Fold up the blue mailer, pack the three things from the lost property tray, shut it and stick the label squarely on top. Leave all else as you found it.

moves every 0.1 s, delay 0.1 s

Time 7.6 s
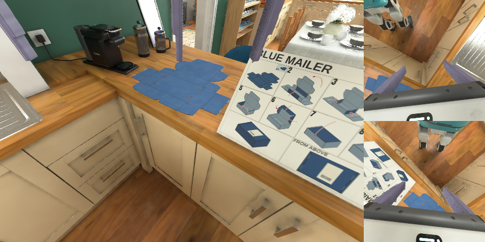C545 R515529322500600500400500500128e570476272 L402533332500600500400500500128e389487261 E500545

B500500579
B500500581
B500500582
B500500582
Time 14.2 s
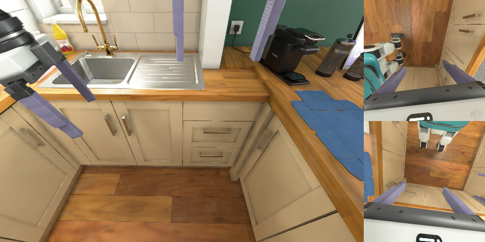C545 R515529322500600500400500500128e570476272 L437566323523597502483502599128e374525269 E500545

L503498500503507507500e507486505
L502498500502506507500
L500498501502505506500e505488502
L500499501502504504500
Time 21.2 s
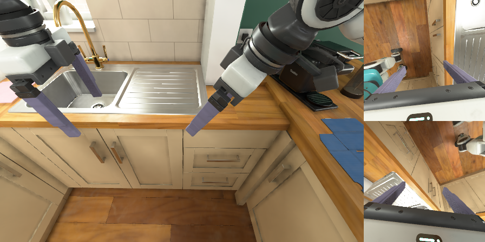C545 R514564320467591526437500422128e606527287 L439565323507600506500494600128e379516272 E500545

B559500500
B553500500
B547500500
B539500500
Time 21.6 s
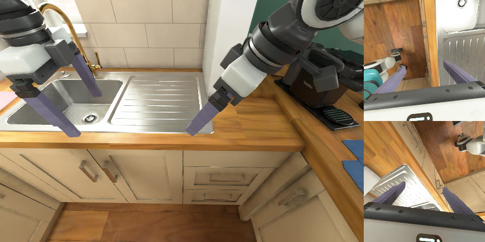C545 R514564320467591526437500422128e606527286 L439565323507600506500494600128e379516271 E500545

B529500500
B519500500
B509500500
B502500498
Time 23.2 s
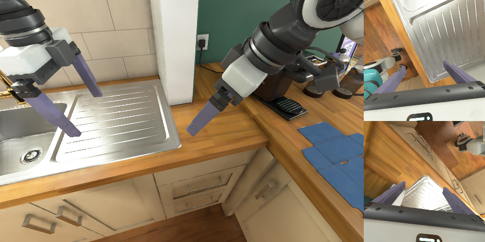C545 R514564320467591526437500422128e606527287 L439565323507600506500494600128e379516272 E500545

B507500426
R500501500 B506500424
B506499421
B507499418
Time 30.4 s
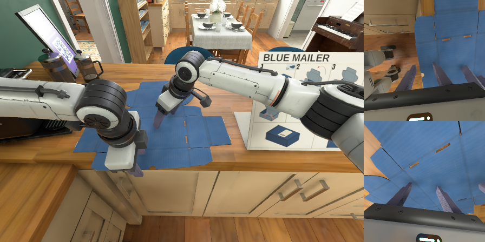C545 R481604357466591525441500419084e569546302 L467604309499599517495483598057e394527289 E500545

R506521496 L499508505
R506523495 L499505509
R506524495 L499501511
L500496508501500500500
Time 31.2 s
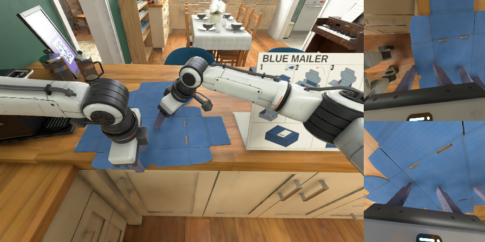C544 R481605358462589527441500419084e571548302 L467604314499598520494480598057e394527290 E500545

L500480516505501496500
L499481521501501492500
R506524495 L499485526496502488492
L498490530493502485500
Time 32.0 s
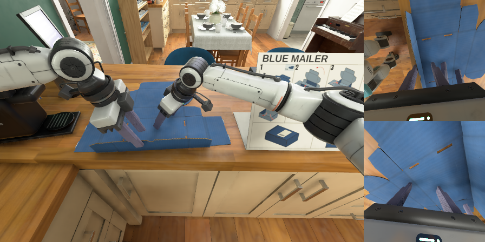C544 R481605358462588527441500419084e571548302 L467593328527596510495491599045e384530282 E500545

L498511529500500497500e506504506
L498518526
L498523523
L498522517
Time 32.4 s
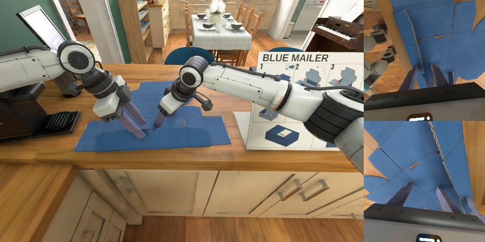C544 R481604358462588528441500419084e571548302 L466596338534594507495494600045e386533284 E500545

L497524515
L497523514
hold
hold
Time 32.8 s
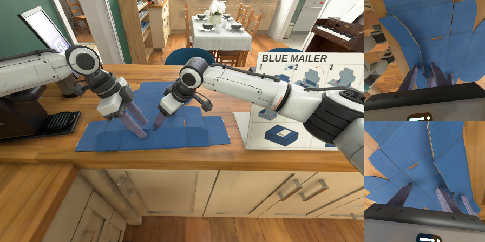C544 R481605359462588528441500419084e571549303 L466599340535594505495497600047e388535287 E500545

R506524496496499495500
hold
hold
hold
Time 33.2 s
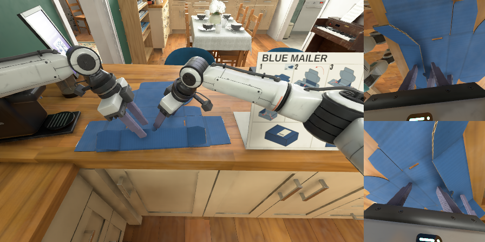C544 R481604359462588528441500419084e571548303 L466599341535594505495497600047e388535287 E500545

hold
hold
hold
hold
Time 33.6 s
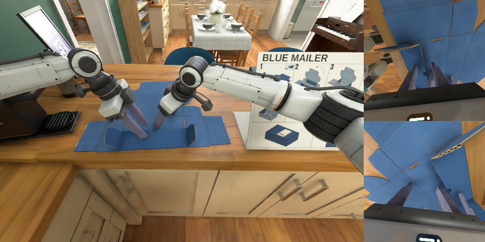C544 R481604359462588528441500419084e571548303 L466601341535594505495496600046e388535287 E500545

hold
hold
hold
hold
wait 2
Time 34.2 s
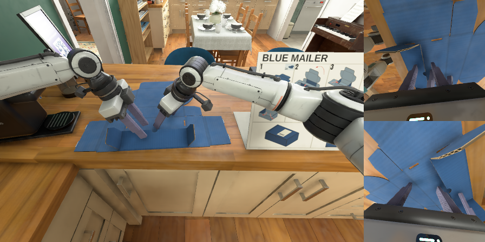C544 R481604359462588528441500419084e571548303 L466601341535594506495496600046e388535287 E500545

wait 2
L498510507
L499503504
L499495499
L496491487502500502500
L492491473500500503500
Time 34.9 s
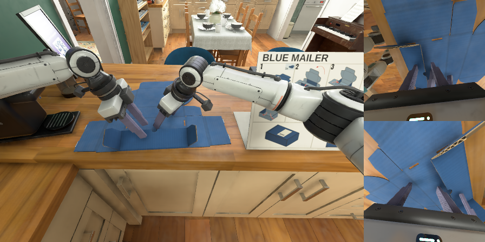C544 R481604358463589528441500419084e571548302 L466599340534594507494495600045e387534285 E500545

L486499466496500504500e484493484
L481507466494500505500e486495485
L474510472495500505500e484499482
L467510479497500505500e482500478
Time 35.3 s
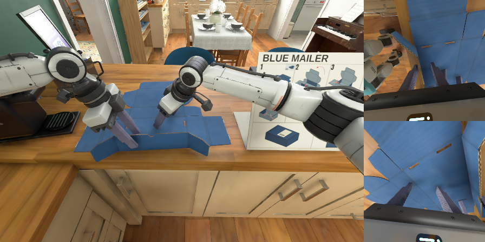C544 R481605358463589527441500419084e571548302 L460598326529596504494498600045e381532279 E500545

L462511484498500505500
L464510487499500505500
L478507493
hold
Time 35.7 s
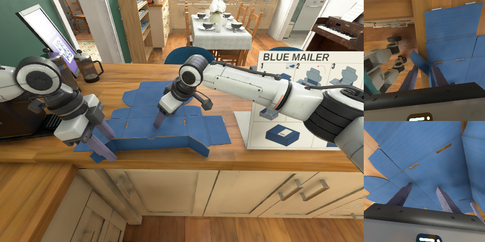C545 R481604358463589527441500419084e571548302 L445601318522598502494499600045e373532269 E500545

L499502502
L500501502
hold
hold
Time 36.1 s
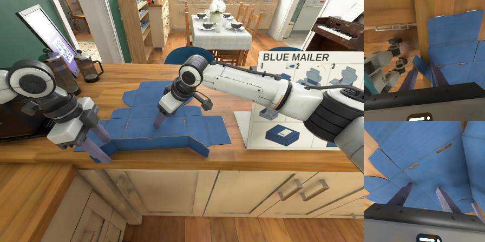C545 R481604358463589527441500419084e571548302 L443602317521598501494500600045e372533267 E500545

L500502503
L500502504
hold
hold
hold
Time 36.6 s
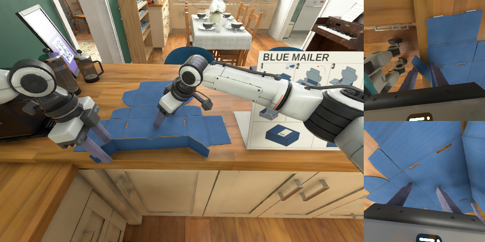C545 R481604358463589527441500419084e571548302 L443602318521598501494500600045e372533268 E500545

L516498508500500498500
L532494514500500496500
L538492516500501496500
L536490516501500496500
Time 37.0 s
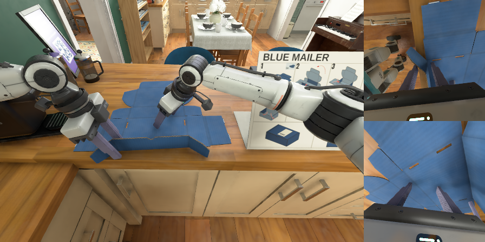C545 R481604358463589527441500419084e571548302 L452600321524597501495500600045e375532272 E500545

L535487515504500495500
L532485515507500495500e512492512
L519488520505500495500
L505494527502501496500
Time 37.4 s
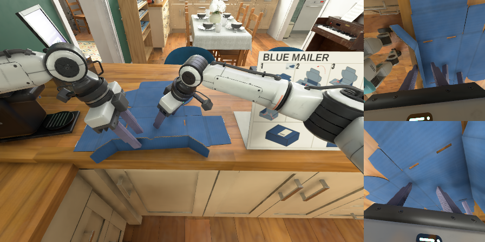C545 R481604358463589527441500419084e571548302 L466594327531595508495494600045e382531280 E500545

L499503529500500497500
L498510527
L498517525
L498522522501500500500
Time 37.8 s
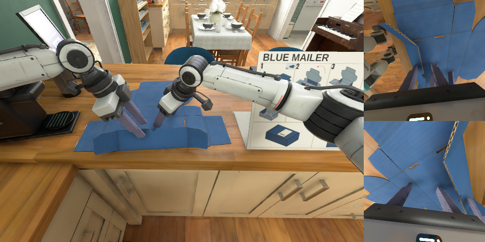C544 R481604358463589527441500419084e571548302 L466596338534594508495494600045e385532284 E500545

L498521516
L498519511
L498515509
hold
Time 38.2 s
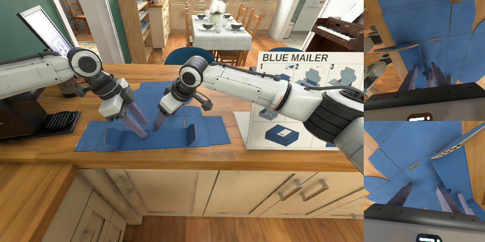C544 R481604359463588528441500419084e571548303 L466600342535594506495495600046e388535287 E500545

hold
hold
hold
hold
hold
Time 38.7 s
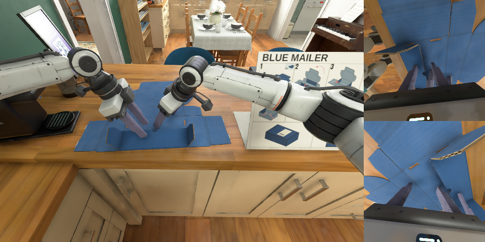C544 R481604359462588528441500419084e571548303 L466600342535594506495496600046e388535287 E500545

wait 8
L498511507
L499504505
L499496500
L496491487502500501500e488490489
L492492472500500502500
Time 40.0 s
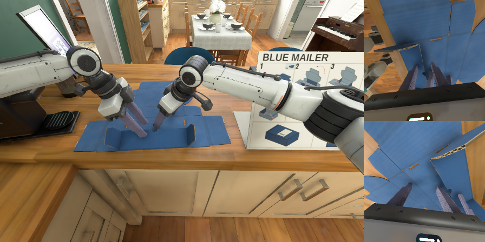C544 R481604358463589528441500419084e571548302 L466599341534594507495495600045e387535286 E500545

L486500464496500504500
L480507465494500506500
L474510473495500506500
L467511479497500505500
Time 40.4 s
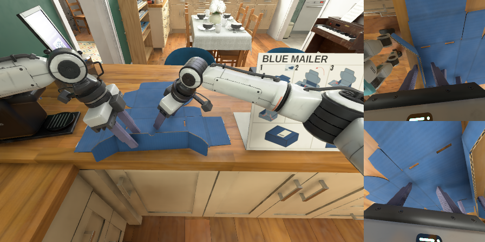C544 R481605358463589527441500419084e571548302 L460599327529596504495498600045e381533279 E500545

L463511483499500505500
L464510487499500504500
L477507493499500503500
hold
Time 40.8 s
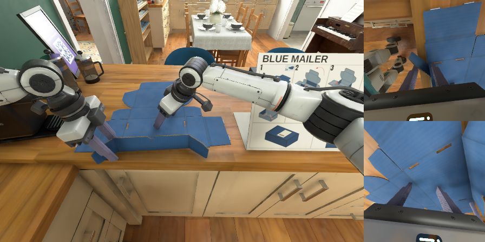C544 R481605358463589527441500419084e571548302 L445603319522597502494499600045e373534269 E500545

hold
hold
R505521496 L487501514
R505519497 L475500527e502497502
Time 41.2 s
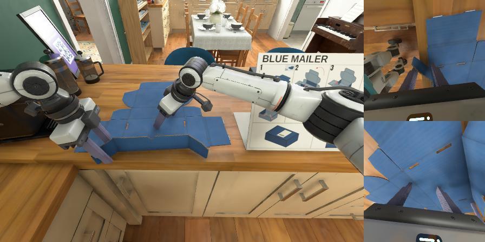C545 R481605358463589527441500419084e571548302 L443603318521598502494499600045e372535268 E500545

L474500532
L481500531
L495500529
L508500527
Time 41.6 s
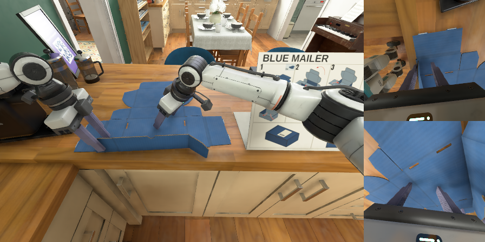C545 R481605358463589527441500419084e571548302 L433602330521598501495500600045e373534270 E500545

L518501524
L523501520
L526500513
L527499507e514495514
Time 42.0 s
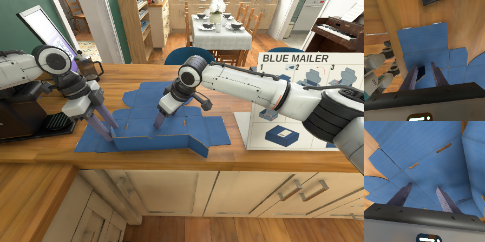C545 R481605358463589527441500419084e571548302 L439602339521598501495500600045e381534279 E500545

L526500498
L525500491
L523501484
L521502481
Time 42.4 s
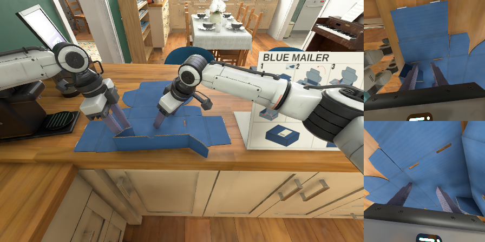C545 R481604358464589527441500419084e571548302 L450601338520598502494500600045e385532283 E500545

L513503487
L503502498
L489501513
L477499523
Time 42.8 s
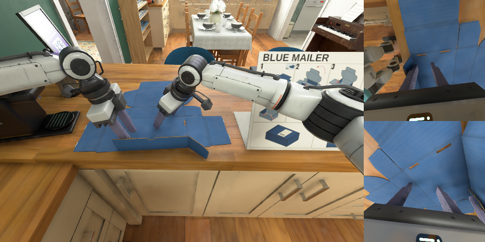C545 R481604358463589527441500419084e571548302 L456601333521598502494499600044e385532283 E500545

L468496520
L466490511e490496490
L476477505e492489491
L490467502e497486495
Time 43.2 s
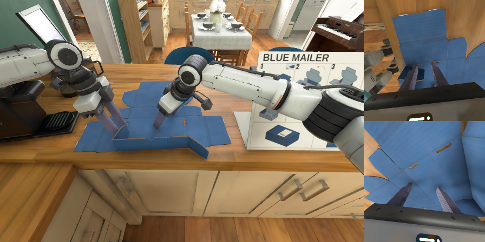C545 R481604358464589527441500419084e571548302 L444599340521598501494500600045e383532281 E500545

L506470500e503486501
L515480499e507491506
L513494499
L505506501
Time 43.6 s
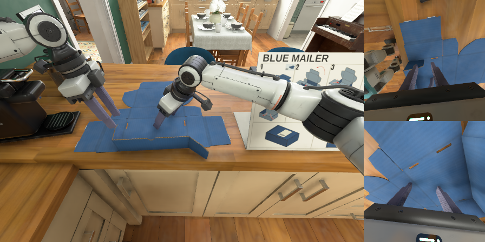C545 R481605358463589527441500419084e571548302 L445587340521598502494499600045e383527281 E500545

L500512506
L499510510
L498500507
L496491503499499500500
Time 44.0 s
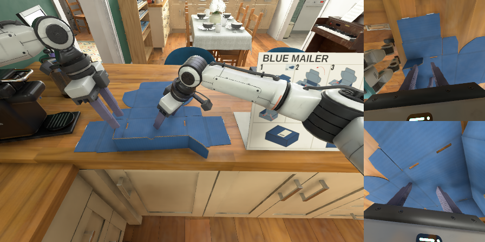C545 R481605358463589527441500419084e571548302 L446589341521598502494500600044e385528282 E500545

R505521496 L488490503499493500500
R506523496 L481496504498486501512
L479501506498483501500
R506524496 L482504508497482501500
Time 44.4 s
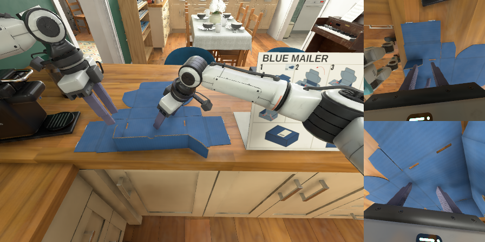C545 R481605358463589527441500419084e571548302 L441586342520598502484501599045e383527281 E500545

L487506508497482501500e500498500
L491507508497483502500e501496500
L494507508497483502500
L495509508497482501500
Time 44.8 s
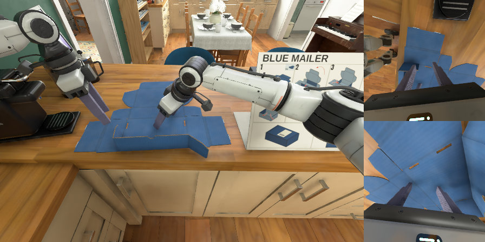C544 R481605358463589527441500419084e571548302 L435588345518598503458504591057e382527280 E500545

L495509508498482501500
L494509508498483502500
L495509508497483501500
L495510509497483501500
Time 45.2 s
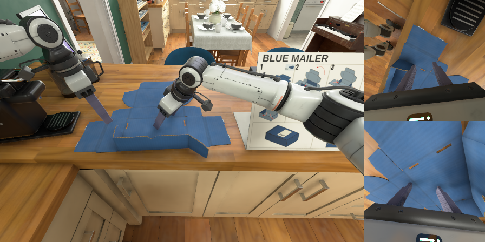C544 R481605358463589527441500419084e571548302 L432591348515599504436506576057e383527281 E500545

L495509509497483501500
L496508510498482501500
L497508511498482502500
L498509512497483502500e509498507
